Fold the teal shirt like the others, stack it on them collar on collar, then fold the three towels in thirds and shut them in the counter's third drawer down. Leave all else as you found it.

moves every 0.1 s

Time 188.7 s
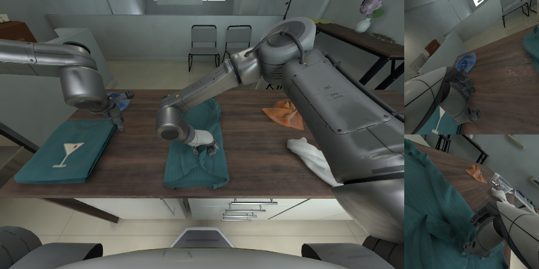C549 R501621334500600500595500531038t514524634i525578635m506578635r489578631e547528334 L420594347500600500556500417040t514477634i525421635m506422635r489421631e366509285 E500549

R501483499
R501483500
R503484499500499500500
R513483500500494500500
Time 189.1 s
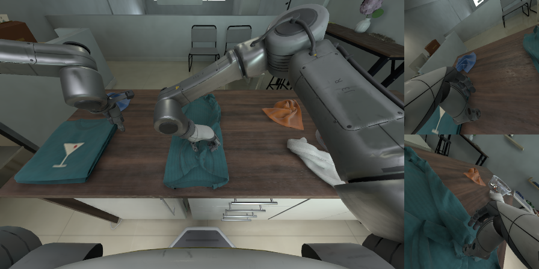C549 R502614334500600500594500533045t514520634i525581635m506581635r489582631e549523334 L420594347500600500556500417040t514477634i525421635m506422635r489421631e366509285 E500549

R523481502500488500500
R528480504500486500500
R529480504500485500500
R529480504500485500500
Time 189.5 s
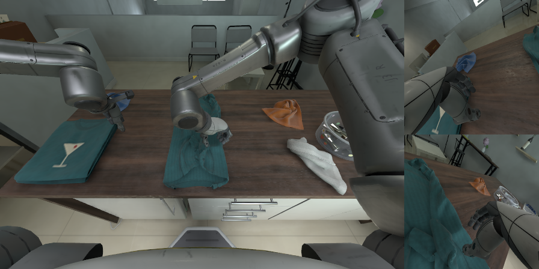C549 R513606336500600500585500552045t514520634i525581635m506581635r489582631e561514332 L420594347500600500556500417040t514477634i525421635m506422635r489421631e366509286 E500549

R529481504500485500500e534477488
R528481504501486500500e535479487
R528480503501486500500
R529480503500485499500
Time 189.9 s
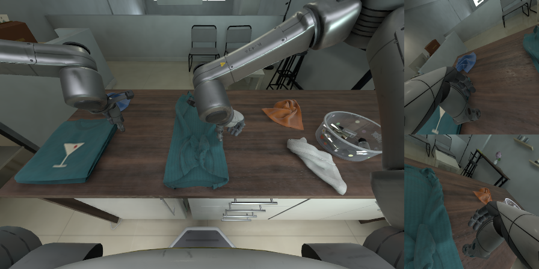C549 R525598339499600501572500569045t514520634i525581635m506581635r489582631e577505326 L420594347500600500556500417040t514477634i525421635m506422635r489421631e366509285 E500549

R530482504500485499500
R531489508500485500500
R532495512500485500500
R533499514500485500500
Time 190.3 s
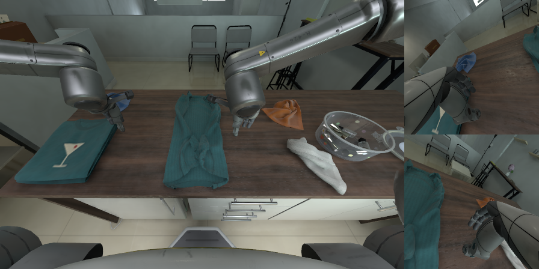C549 R537594343500600500555500584045t514520634i525581635m506581635r489582631e596502317 L420594347500600500556500417040t514477634i525421635m506422635r489421631e365509286 E500549

R533499514500485500500
R533499513501486500500
R533499513501486500500e540504471
R533500513500485500500
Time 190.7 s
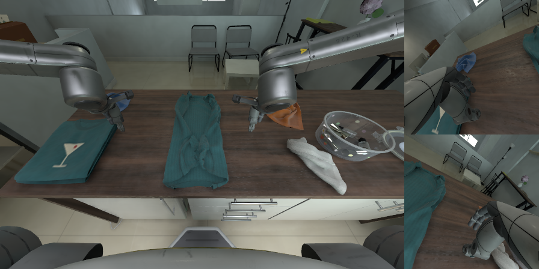C549 R551594349500600500535500594045t514520634i525581635m506581635r489582631e615503306 L420594347500600500556500417040t514477634i525421635m506422635r489421631e365509285 E500549

R531499513500486500500
R520499508501491500500
R508499502
hold
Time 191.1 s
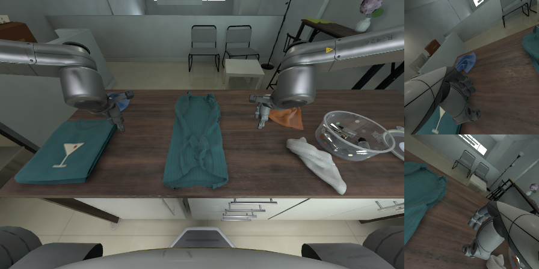C549 R558594352500600500525500597045t514520634i525581635m506581635r489582631e624505297 L420594348500600500556500417040t514477634i525421635m506422635r489421631e365509286 E500549

L499500499
R499499499
hold
R500499499
